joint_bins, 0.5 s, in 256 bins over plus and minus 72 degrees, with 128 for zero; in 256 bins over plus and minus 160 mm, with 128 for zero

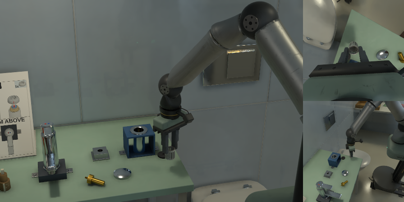R joints -31 38 9 101 -9 41 15, 461 319 85, 0 0 -100, -49 87 -1, 32. Torso joints 530. Camera -838 687 898, 88 -21 -43, -23 -97 0

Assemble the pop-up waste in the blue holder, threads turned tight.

131 142 133 85 126 158 107 50 128
